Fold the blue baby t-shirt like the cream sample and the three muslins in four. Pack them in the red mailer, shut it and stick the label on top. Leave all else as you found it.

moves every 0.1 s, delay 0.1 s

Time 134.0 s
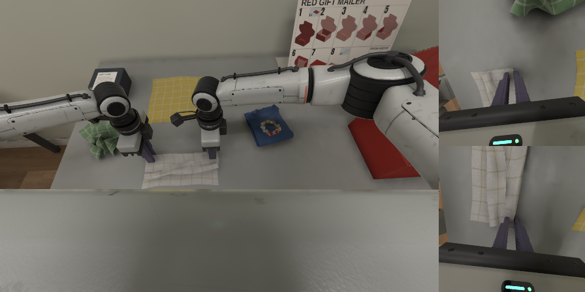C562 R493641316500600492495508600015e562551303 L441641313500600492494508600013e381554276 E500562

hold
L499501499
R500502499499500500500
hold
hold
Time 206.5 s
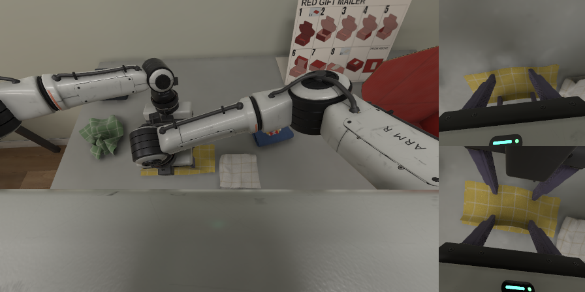C562 R465638304499597524600500506084e539556299 L464638323501598482600500505084e403555294 E500562

R500503497 L500505500
R500503498 L500504500
hold
L500501500
hold
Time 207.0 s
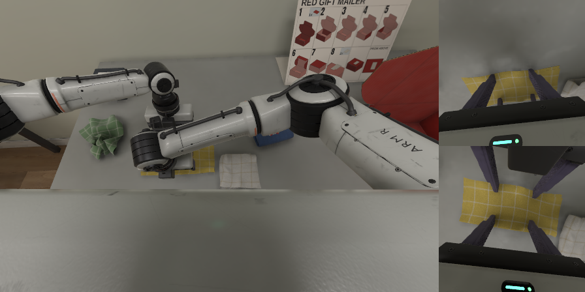C562 R465640303498597524600500506084e538557299 L464641323501598482600500505084e403556294 E500562

hold
R500502500
R501503500500500500490 L500502500500500500490
hold
R502503500500500500490 L501502500500500500490
R502503500500500500490 L502502500
R503503500500500500490 L502502500500500500490
R503503500499500500490 L502502500500500499490
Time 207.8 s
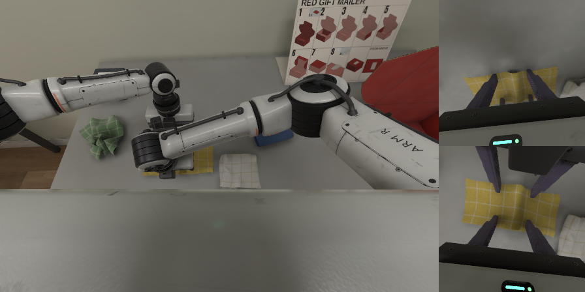C562 R466640303498597525600500506071e539557299 L464641323500598483600501505074e404556294 E500562

R503503500499500500490 L502502500500500499490
R503503500500500499490 L503502500
R503503500500500499490 L503502500500500500490
R503503500500500500490 L502502500500500500490
R503503501499500500490 L502502501500500499490
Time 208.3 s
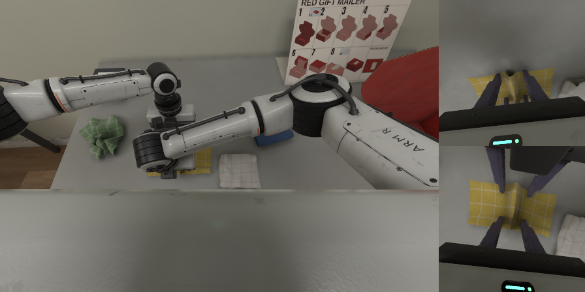C562 R466640303498597525600500506045e540557299 L466641323500599483600501506054e404556294 E500562

R503503501499500499490 L502502501500500499490
R503503500500500499490 L502502500500500500490
R504503500500500500490 L502502500
R504503500500500500490 L503502500499500499490
R503503500500500499490 L503502501499500499490
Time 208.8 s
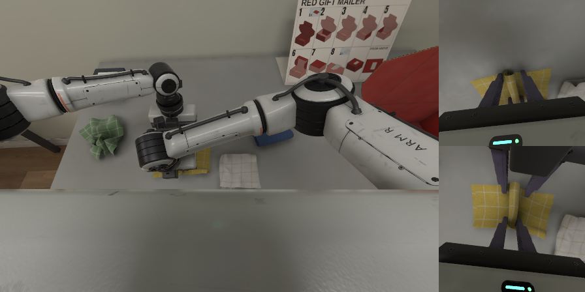C562 R468640303498597525600501506022e541557299 L466641323500599483600501506044e405556295 E500562

R503503500499500499492 L502502500500500499490
R502503500499500500494
L501502500500500500490
L501502500500500500490
L500502500500500499490
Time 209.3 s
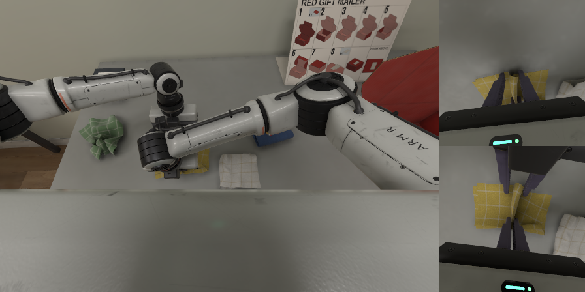C562 R468640303498597524600501506005e542557300 L467641323500599483600501506034e406556295 E500562

L500502499499500499490
L500502499499500500490
L500502500500500500490
hold
L500502499500500500490
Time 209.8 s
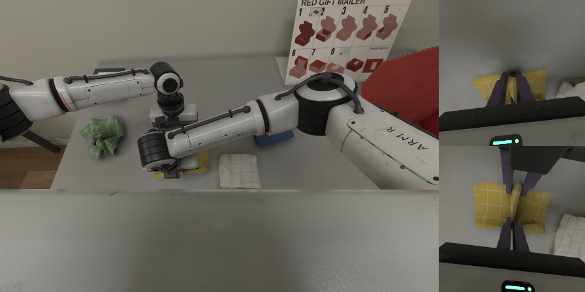C562 R468640303498597524600501506005e542557300 L467641323500599483600501506023e406556295 E500562

L500502499499500500493
L500502499499501499493
L500502500
L500502500500500500500
hold
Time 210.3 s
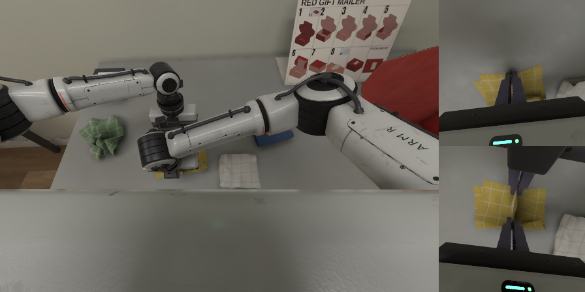C562 R468640303498597524600501506005e542557300 L467641323501598483600500505004e406556295 E500562

hold
R501500501 L500498500
R502495501 L501493500
R501491500 L501489501500500500495e498491502
R500487500 L500487501
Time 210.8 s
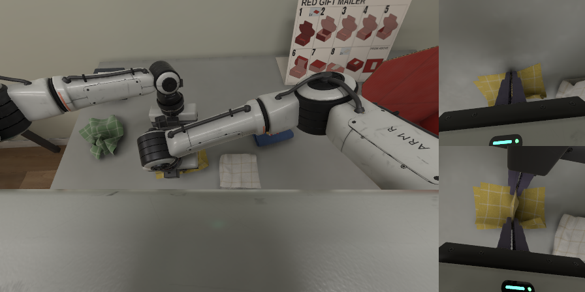C562 R469639303498597524600500506004e542557300 L467639323501598482600500505004e406556295 E500562

R500486500 L500485500
R501485500 L501483500
R502481500500500499500 L502480501500500499500
R503476501500500498500 L503476502500500498500
R505472503e501482505 L505472502500500498500
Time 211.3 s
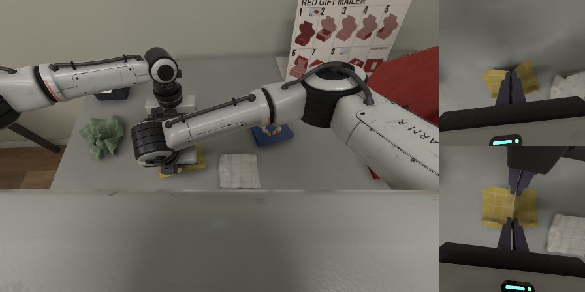C562 R469629303499597524600500506004e543551301 L468629323502599483600499505003e404550296 E500562

R506469503500500498500 L506469503
R508468504500501498500 L508469504500500499500
R509471505500501498500 L509471505500500498500
R510478506500500498500 L510478505
R510486505500500498500 L511485506500500498500
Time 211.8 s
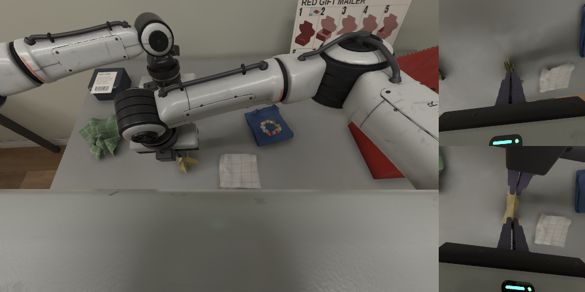C562 R473613306502597525600497506004e546542304 L472613325505599483600496506003e405544298 E500562

R511493505500500497500 L511493505500500497500
R512498506500500496500 L512498506500500497500
R513500507500500497500 L513501506500500497500
R515501507500500497500 L515501507500500497500e509499504
R517501507500500497500 L517500507500500496500
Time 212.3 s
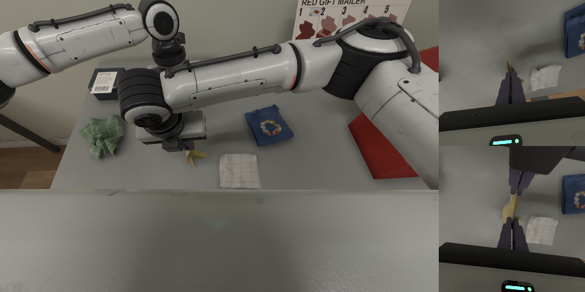C562 R479610308506597525600492506004e549541305 L478610328509598483600492505003e408544299 E500562

R518500507501500497500 L518500508501500496500
R519500508501500497500 L519500509501500497500
R520500509500500496500e511495501 L520500509501500497500
R522500510500500496500e512495501 L522501509501500497500
R522500510500500497500e516495501 L523501510501500497500
